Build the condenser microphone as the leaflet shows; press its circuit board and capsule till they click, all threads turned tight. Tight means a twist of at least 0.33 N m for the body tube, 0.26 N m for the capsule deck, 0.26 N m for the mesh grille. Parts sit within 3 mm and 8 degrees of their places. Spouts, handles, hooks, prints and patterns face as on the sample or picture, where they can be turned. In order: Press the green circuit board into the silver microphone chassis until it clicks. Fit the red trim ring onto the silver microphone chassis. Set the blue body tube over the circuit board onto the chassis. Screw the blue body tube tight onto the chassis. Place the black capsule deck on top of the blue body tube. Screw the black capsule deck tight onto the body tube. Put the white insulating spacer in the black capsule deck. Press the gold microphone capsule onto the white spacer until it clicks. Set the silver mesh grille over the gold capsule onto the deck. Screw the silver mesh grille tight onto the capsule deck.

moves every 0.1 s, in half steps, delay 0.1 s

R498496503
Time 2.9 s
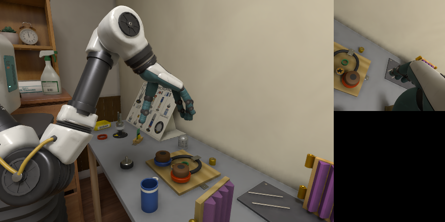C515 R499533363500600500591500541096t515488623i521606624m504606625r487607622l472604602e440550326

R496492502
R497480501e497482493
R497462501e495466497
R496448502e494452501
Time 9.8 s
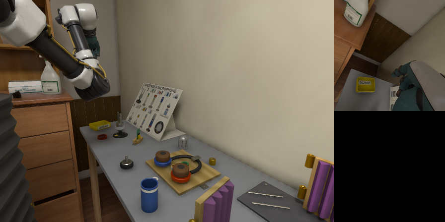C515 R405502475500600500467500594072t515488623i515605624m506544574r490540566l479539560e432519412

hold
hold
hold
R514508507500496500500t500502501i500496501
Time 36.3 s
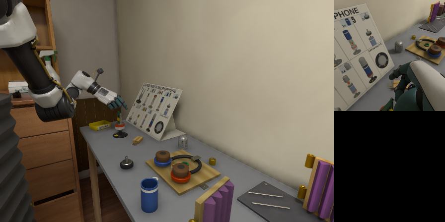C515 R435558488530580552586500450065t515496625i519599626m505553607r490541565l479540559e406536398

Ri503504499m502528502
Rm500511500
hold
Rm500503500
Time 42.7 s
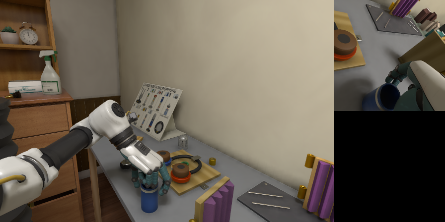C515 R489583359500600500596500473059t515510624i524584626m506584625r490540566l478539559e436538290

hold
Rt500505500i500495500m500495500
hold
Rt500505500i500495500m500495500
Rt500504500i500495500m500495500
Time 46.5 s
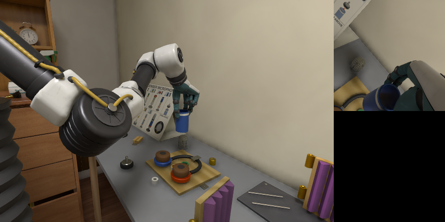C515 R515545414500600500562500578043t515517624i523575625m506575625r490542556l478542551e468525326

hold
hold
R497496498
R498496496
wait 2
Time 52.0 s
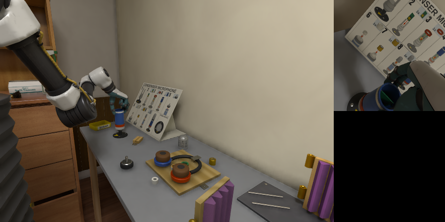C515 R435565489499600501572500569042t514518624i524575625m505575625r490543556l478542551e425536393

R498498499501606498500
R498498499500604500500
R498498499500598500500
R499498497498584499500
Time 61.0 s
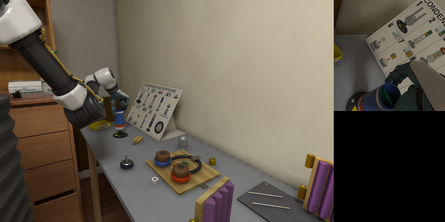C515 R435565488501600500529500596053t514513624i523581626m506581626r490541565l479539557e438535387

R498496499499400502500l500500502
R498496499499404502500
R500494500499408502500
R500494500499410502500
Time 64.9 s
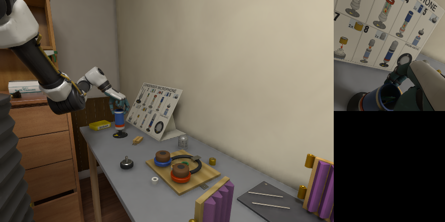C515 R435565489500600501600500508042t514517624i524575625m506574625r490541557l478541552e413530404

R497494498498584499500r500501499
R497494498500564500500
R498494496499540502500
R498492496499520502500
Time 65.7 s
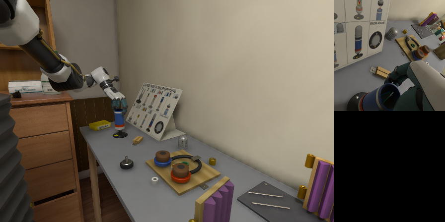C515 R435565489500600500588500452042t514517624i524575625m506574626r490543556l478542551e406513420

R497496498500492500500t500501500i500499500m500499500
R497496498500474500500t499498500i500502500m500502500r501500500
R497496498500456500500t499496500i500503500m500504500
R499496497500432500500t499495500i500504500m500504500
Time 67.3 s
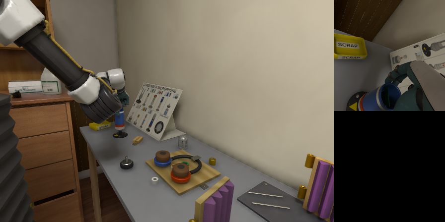C515 R435565488501600500480500598053t515513625i524580626m507581625r490540566l479539559e449530386

R500496500499406502500
R500496500499408502500
R500494500499410502500
R498494499499418502500
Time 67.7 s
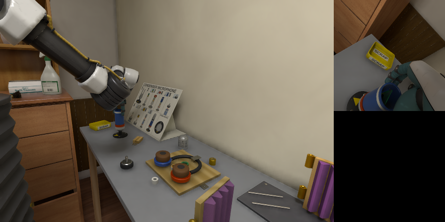C515 R435565488501600500425501566053t515513625i524580626m507581625r490540566l479539559e454521393

R497494498499436502500
R497496498499456502500
R499496497500478500500
hold
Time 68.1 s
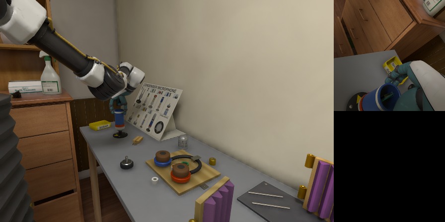C515 R435565489500600500405500530053t515513625i524580626m507581625r490540566l479539559e447516405

hold
hold
R499496497500504500500t500504500i500496500m500497500
R499496497500510500500t500505500i500495500m500495500
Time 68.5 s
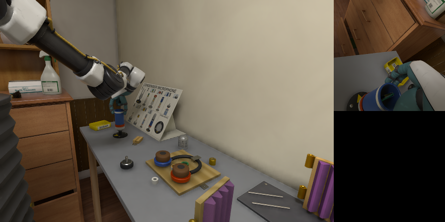C515 R435565489500600500404500529053t515513625i524580626m507580625r490540566l479539559e447516406

R499496497500526500500t500505500i500495500
R499496497501544498500t500504500i500495500m500495500
R498496496501566498500t500499500i500499500m500495500
R498496496500582500500t501502500i499498500m500499500
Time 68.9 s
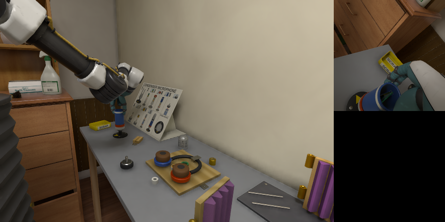C515 R435565489501600500413501550045t514516625i524576626m507575625r490540566l479539559e450518401

R498496496502590501500t501509499i499495499m500497499r500500498l500500499
R499498497502594501500t502516497i499492498m499495498r500500497l501500497
R497498498503594499500t502517497i499491498m499492498
R497496498500598500500i499490499m499491498r500500497l501501497
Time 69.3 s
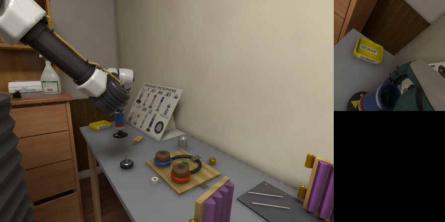C515 R435565489500600500452500588043t514517624i524576625m507576625r490540565l479539558e455524389

R498496499500602500500i499490499m500491498r500500497
R498496499500606500500l500500498
R498496499501610498500i499490498r500500497l500500498
R498496499499612497500
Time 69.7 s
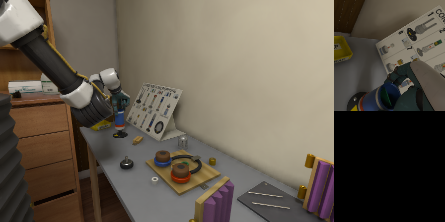C515 R435565489499600500520500598042t515518624i524575626m506575625r490540561l479540555e442534386

R497496498498614499500r500501497l500501498
R497496498498614499500
R498496499498612499500
R498496499498610499500t501517497r500501498l500501498
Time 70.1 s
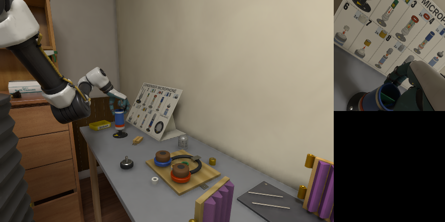C515 R435565489500600500588500547042t515517624i524575625m506575625r490541558l478541553e421535396

R497496498498610499500
R497496498498600499500
R497494498498586499500t503517497i499492499r499502499
R498494496500566500500
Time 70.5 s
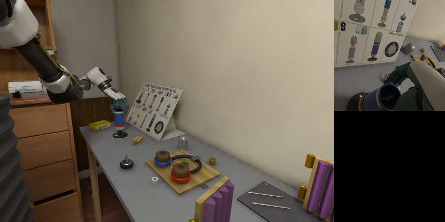C515 R435565489500600500599500485042t513517624i524574625m506575625r490541556l478542551e409524412

R498494496499546502500
R498494496499524502500
hold
hold
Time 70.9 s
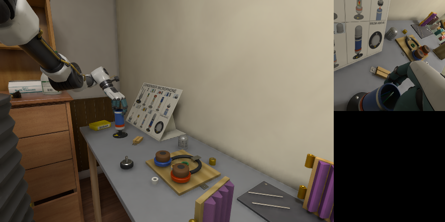C515 R435565489500600500588500452042t513518624i524575626m506575625r490543556l478542551e406513420

R498496496500496500500t504514498i499492499m500493498
R497496498500490500500t501506499i500497499m500497499
R497496498500474500500t499499500i500501500m500501500
R498496499500456500500t499497500i500503500m500503500
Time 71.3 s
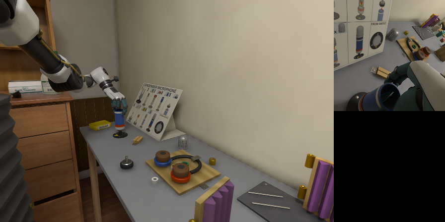C515 R435565489500600500590500456044t515517624i524576626m506576625r490543556l478542551e406514419

R499496497500434500500t499495500i500504500m500504500
R499496497500416500500m500504500
R501498496500402500500
R501498496500394500500t501499500i500502500r500499502l500499501
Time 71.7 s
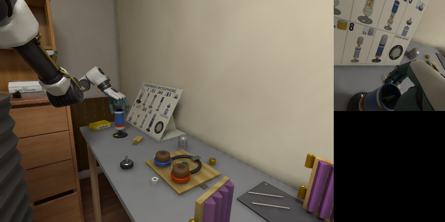C515 R435565489500600500600500504052t513513624i524580626m506580625r490543556l478542551e410526409

R498496496500392500500t501500500i500501500r500498506l501498505
R499494497500392500500r500499504l500498504
R498496499500390500500r501498504l501498506
R498496499500390500500t501501500r501498504
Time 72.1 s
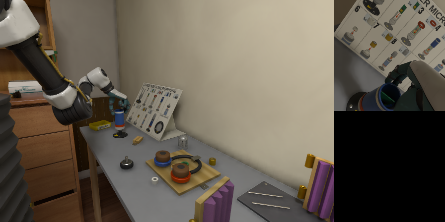C515 R435565489500600500576500565054t514512624i524581626m506581625r490541560l478540555e423536394

R497496498500392500500l501500504
R498496499499394502500r500500502
R498496499499394502500r499500502l500500501
R500496500501398503500
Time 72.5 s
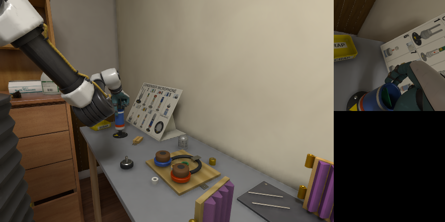C515 R435565488501600499510500599053t515513624i524581626m506581625r491539564l479539559e443533386

R499498497501404503500r500501501
R500496500499408502500r500501501
R500496500499410502500
R500494500499408502500
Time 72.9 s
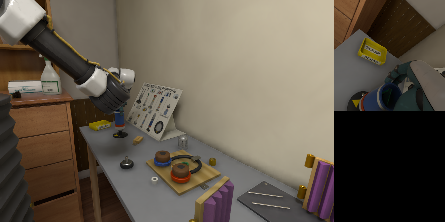C515 R435565488501600500438501579053t515513624i524581626m506581625r490540566l479539559e455524390

R500496500499410502500
R498496499499412502500
R498496499500416500500
R497494498500432500500
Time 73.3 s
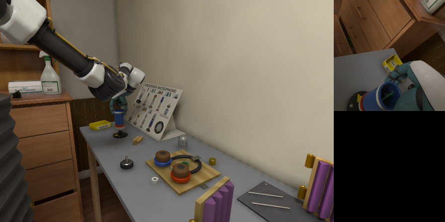C515 R435566489500600500404500528053t515513624i524581626m506581625r490540566l479539559e448517405

R497494498500448500500
R499494494500470500500
R499494494
hold
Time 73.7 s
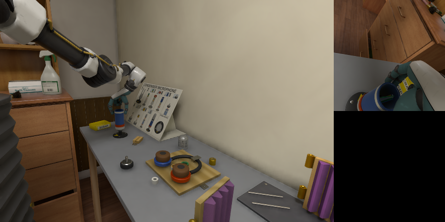C515 R435565489499600500400499497053t515513624i524581626m506581625r490540566l479539559e437507418

hold
hold
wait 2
R496494495
R497494493
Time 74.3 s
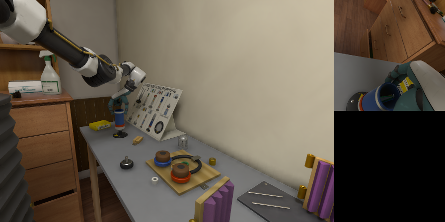C515 R435565489500600500400500497053t515513624i524581626m506581625r490540566l479539559e437507418

hold
R499496494
hold
hold
R498496496500504500500t500505500i499495500m500495500
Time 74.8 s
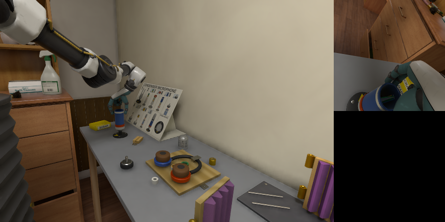C515 R435565489500600500400500497053t515513624i524581626m506581625r490540566l479539559e437508417

R498496496500510500500
R499496494501526498500t500505500i500495500m500495500
R499496494501542498500t500499500i500494500m500495500
R499496494501564498500i500494500m500495500
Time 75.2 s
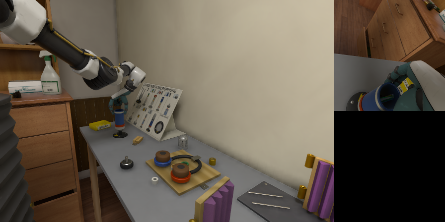C515 R435565489500600500400500505046t514516624i523576626m506576625r490540566l479539559e440510414

R501496496500582500500t501504499i500498499m500498499
R501496496502590501500t501511499i499496499m500496498r500500498l500501498
R499496497502592501500t502517497i499493498m500493497r500500497l501500497
R498496499502592501500t502515498m500491498l501501497
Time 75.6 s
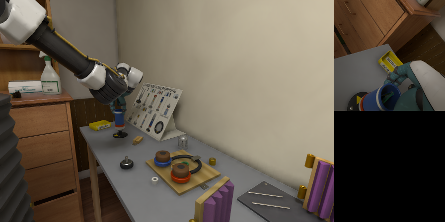C515 R435565488501600500416501554044t514516624i524575625m506576625r490540566l478539559e452519398

R498494499502592501500t502515498i499490499m500490498r500500497l501501497
R498494499501592498500r500500497
R498496499501596498500l500500498
R498496499501602498500i498491498r500500497l500500498
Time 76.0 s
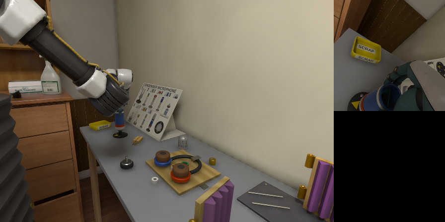C515 R435565488500600499464500593042t514518624i524574626m506576626r490540562l479540555e454526387

R499496497501608498500
R499496497501610498500r500501497l500501498
R499496497499610497500
R499494497499610497500
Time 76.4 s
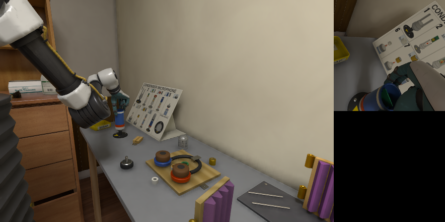C515 R435565489499600500536500593042t514518624i524574626m506575626r490540559l479541553e437535387

R498494496499612497500r500501498l500501498
R498496496499610497500
R498494496498610499500
R498494496498608499500r499502499
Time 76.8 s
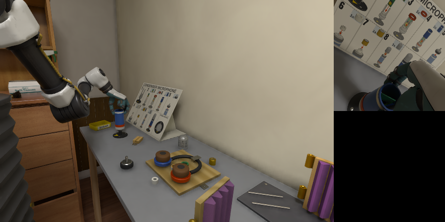C515 R435565489499600501591500542042t515518624i524574626m506575626r490542556l478542551e418534398

R498494496498602499500
R496494495498590499500
R496494495498572499500
R496494495498550499500
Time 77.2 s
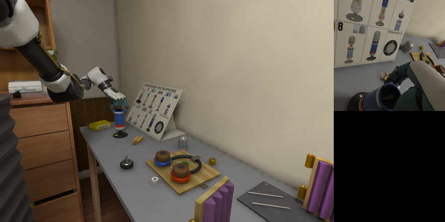C515 R435565489500600501596500474042t515518624i524574626m506575626r490543556l478542550e408521414

R496494495498528499500
hold
hold
hold
